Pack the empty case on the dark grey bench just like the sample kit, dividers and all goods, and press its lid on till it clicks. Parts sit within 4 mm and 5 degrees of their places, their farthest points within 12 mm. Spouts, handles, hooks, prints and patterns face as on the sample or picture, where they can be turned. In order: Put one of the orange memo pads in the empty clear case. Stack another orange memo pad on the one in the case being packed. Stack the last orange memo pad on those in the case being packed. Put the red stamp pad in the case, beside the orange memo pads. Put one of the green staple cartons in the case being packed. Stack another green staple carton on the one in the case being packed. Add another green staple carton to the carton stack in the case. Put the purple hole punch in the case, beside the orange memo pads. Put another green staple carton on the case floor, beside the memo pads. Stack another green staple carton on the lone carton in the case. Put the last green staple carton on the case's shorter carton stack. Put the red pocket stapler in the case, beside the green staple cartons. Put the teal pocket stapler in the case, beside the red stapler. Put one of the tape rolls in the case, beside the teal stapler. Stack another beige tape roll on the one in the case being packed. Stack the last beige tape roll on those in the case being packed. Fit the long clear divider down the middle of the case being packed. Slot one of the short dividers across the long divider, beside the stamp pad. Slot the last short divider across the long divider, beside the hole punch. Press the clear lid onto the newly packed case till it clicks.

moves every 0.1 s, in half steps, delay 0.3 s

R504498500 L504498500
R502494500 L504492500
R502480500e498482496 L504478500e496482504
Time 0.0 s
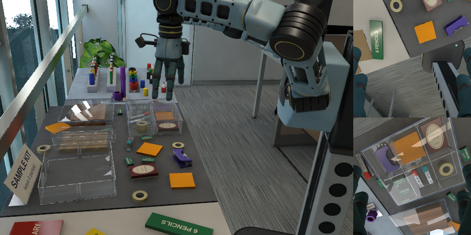C525 R493603583500600500476500403111t519434631i519566631m481566631r481434631e564560611 L497578464500600500524500597112t519566631i519434631m481434631r481566631e563532426

R502462502e498466496 L502462502e496464504
R504448502e498450498 L502448502e496448504
R504448502e498448500 L502448502e496444502
R504458500e498458500 L504458502e496456502
hold
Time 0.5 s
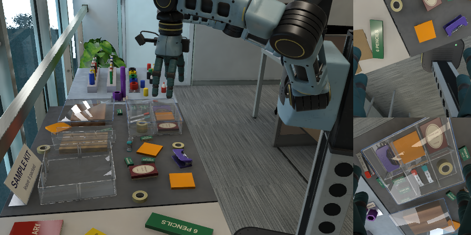C525 R493600583500600500476500403111t519434631i519566631m481566631r481434631e564556611 L497574464500600500524500597112t519566631i519434631m481434631r481566631e563528426

hold
L502496500
hold
R504498502
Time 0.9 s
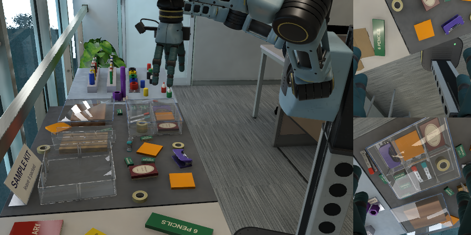C525 R493594583500600500476500403111t519434631i519566631m481566631r481434631e564550611 L497568464500600500524500597112t519566631i519434631m481434631r481566631e563523426

hold
hold
B501499502
B504497508
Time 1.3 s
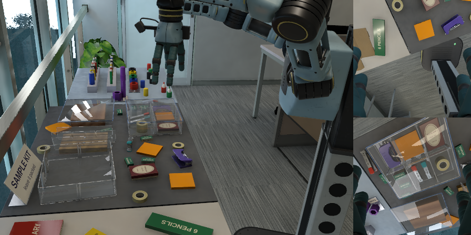C525 R493593583500600500476500403111t519434631i519566631m481566631r481434631e564550611 L497568464500600500524500597112t519566631i519434631m481434631r481566631e563523426

B509494517
B514490528
B519487538
B524484547
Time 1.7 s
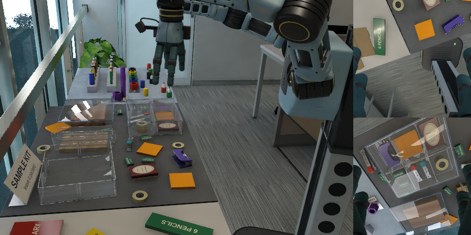C525 R491593582500600500478500402111t519434631i519566631m481566631r481434631e560550611 L497568462500600500522500598112t519566631i519434631m481434631r481566631e564523426

B528481555
B532479562
B535477569
B538476574
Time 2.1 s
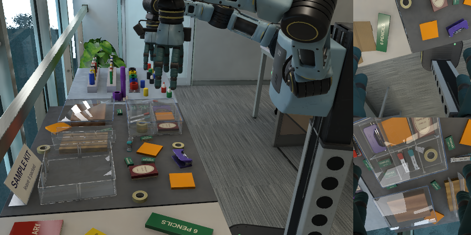C525 R475593572500600500491500400111t519434631i519566631m481566631r481434631e541550610 L497568454500600500509500600112t519566631i519434631m481434631r481566631e568523428

B540474579
B542473582
B543473584
B544473584
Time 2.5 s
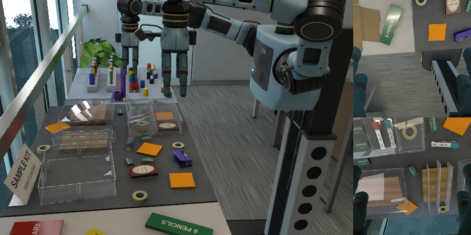C525 R454593553500600500512500401111t519434631i519566631m481566631r481434631e510550604 L500568442500600500488500599112t519566631i519434631m481434631r481566631e576523431

B543473583
B542473581
B540474578
B538476574
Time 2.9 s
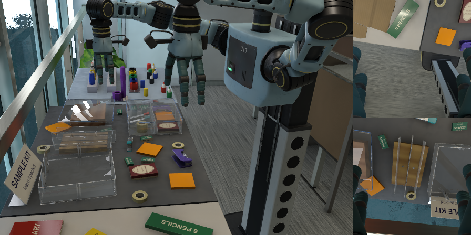C525 R435593525500600500536500407111t519434631i519566631m481566631r481434631e477550588 L507568429500600500464500593112t519566631i519434631m481434631r481566631e583523437

B535478568
B531479562
B527481554
B523484546
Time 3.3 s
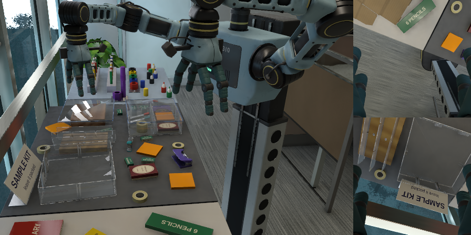C525 R425593497500600500555500417111t519434631i519566631m481566631r481434631e452550568 L515568419500600500445500583112t519566631i519434631m481434631r481566631e588523443

B519488537
B514491527
B508494517
hold
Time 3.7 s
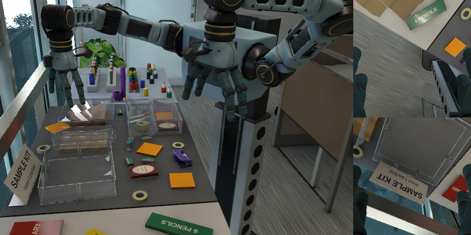C525 R421593479500600500566500425111t519434631i519566631m481566631r481434631e438550553 L522568414500600500434500575112t519566631i519434631m481434631r481566631e591523448

hold
hold
hold
hold
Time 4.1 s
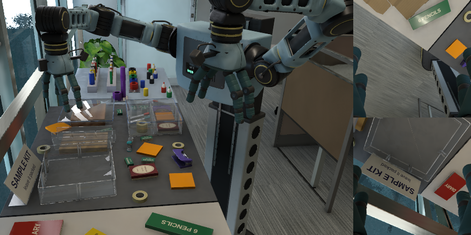C525 R421593475500600500569500427111t519434631i519566631m481566631r481434631e436550549 L524568413500600500431500573112t519566631i519434631m481434631r481566631e592523449

hold
hold
hold
hold
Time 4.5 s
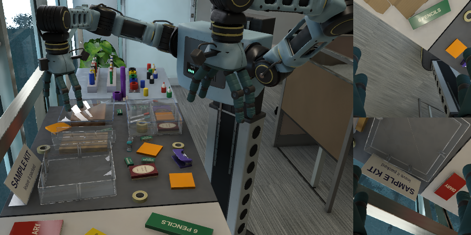C525 R421593474500600500569500427111t519434631i519566631m481566631r481434631e436550549 L524568413500600500431500573112t519566631i519434631m481434631r481566631e591523449

R512504503500502500500t500512500i500488500m500488500r500512500 L508504506500496500500
R524510503500504500500 L517512511500492500500
R550522504500510500500t500511500i500489500m500489500r500511500 L535526520500482500500
R574532504500516500500t500501500i500497500m500497500r500503500 L557538529500472500500
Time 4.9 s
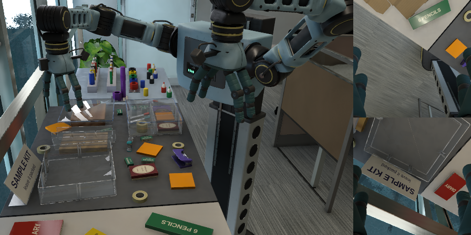C525 R421593475500600500568500427111t519437632i519564632m481564632r481436632e436550549 L524568413500600500431500573112t519566631i519434631m481434631r481566631e591523449

R604546505500522500500t500514501i500479501m500479501r500521501 L576552538500460500500
R624554504500526500500t500503501i500495501m500495501r500505501 L592564547500452500500
R638562505498528500500t500516500i500476500m500476500r500524500e500508494 L602572551500446500500
R642564505498530498500t500496498i500507498m500507498r500493498e507506484 L606576553500446500500e607572529
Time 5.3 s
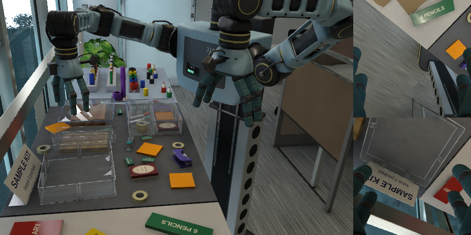C525 R431598475500600501563501422087t519448632i519551632m481551632r481449632e435551551 L531573416500600500422500563112t519566631i519434631m481434631r481566631e600526450

R644566505500530498500i500508498m500508498r500492498 L603578555500446498500e600564545
R644566507500530498500t500492499 L601578555500446498500e589540568
R644566507500530498500 L592570553500450498500
R644566507498530498500 L582560546502456498500
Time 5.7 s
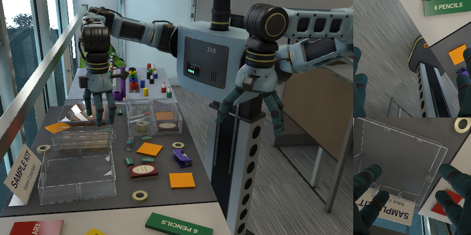C525 R453608475499600500550501413075t519453631i519544632m481544632r481456632e435552549 L547585423499600500407499538112t519566631i519434631m481434631r481566631e618536454

R644566507498530498500 L562546537502466498500
R644566505498530498500 L545532526502476498500
R644566505500530498500 L525518515500486500500
R642564503500528498500e561516431
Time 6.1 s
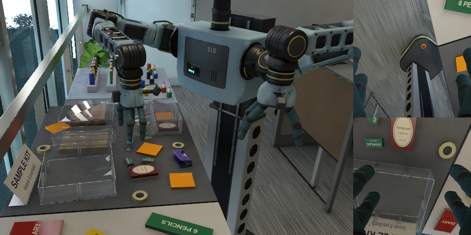C525 R475618475499600500535500406084t519450631i519550631m481550631r481450631e439554542 L561595430500600500401500514112t519566631i519434631m481434631r481566631e628538467

R630560504500526498500
R614552506498524498500
R586538504498518498500
R558526505498512498500
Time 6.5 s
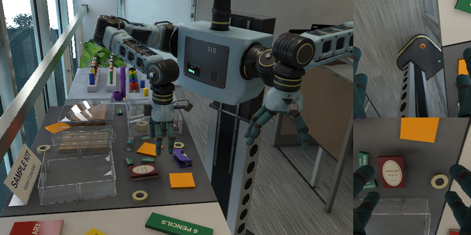C525 R497629475499600500520501402084t519450631i519550631m481550631r481450631e448557531 L564598432499600500400499508112t519566631i519434631m481434631r481566631e630537471

R532514504
hold
hold
hold
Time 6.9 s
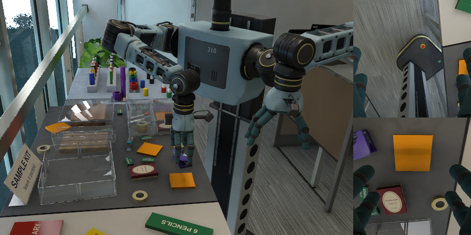C525 R509634475500600500512500401084t519450631i519550631m481550631r481450631e454559526 L564598432500600500400500508112t519566631i519434631m481434631r481566631e630537471

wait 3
R500498504 L500496504
hold
hold
L502498504
hold
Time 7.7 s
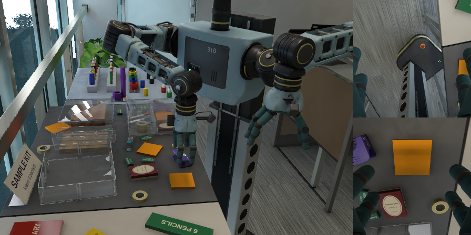C525 R509634475500600500511500401084t519450631i519550631m481550631r481450631e454560525 L564598432500600500400500508112t519566631i519434631m481434631r481566631e630537471

hold
hold
R500510504
R500526502
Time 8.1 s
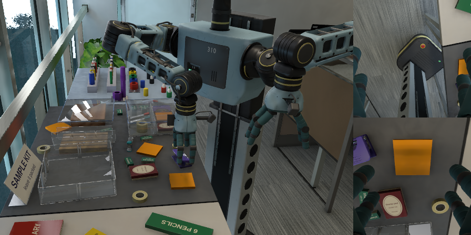C525 R509634475500600500511500401084t519450631i519550631m481550631r481450631e454559525 L564598432500600500400500508112t519566631i519434631m481434631r481566631e630537472

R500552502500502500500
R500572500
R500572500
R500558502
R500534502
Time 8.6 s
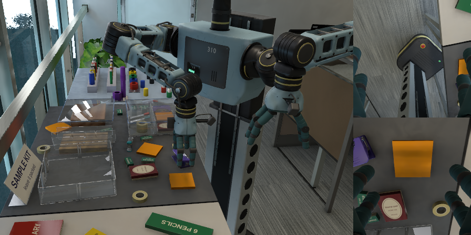C525 R509639475500600500511500401084t519450631i519550631m481550631r481450631e455563524 L564597432500600500400500508112t519566631i519434631m481434631r481566631e630537472

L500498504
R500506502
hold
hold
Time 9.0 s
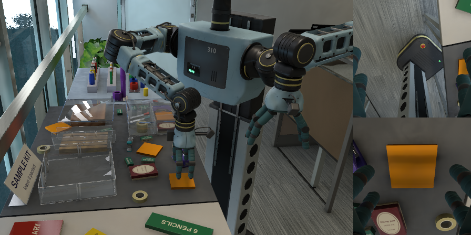C525 R509648475500600500511500401084t519450631i519550631m481550631r481450631e456567523 L564598432500600500400500508112t519566631i519434631m481434631r481566631e630537472

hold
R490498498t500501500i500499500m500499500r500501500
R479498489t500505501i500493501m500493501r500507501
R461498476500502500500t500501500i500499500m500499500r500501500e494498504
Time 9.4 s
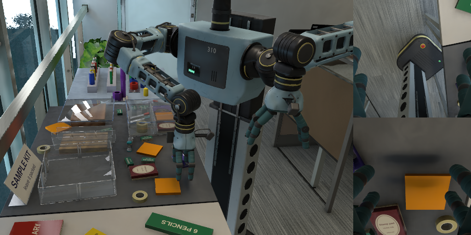C525 R509649475500600500511500401084t519450631i519550631m481550631r481450631e456567523 L564597432500600500400500508112t519566631i519434631m481434631r481566631e630537472

R448498467
R448498467
R455498474500502502500i500501500m500501500r500499500
R471498485
